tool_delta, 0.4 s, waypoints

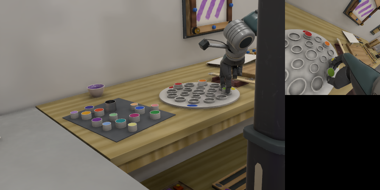R 269 340 1059, -1 100 0, 9 0 100, 24, tips 15 27 124, 24 66 125, 7 66 125, -10 43 56, -22 42 51. Base. Camera 372, -2 31 95, 100 7 0

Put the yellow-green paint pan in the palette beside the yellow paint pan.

R500500501500500500506t500496500i500504500m500504500r500500500l501500500 B500500500
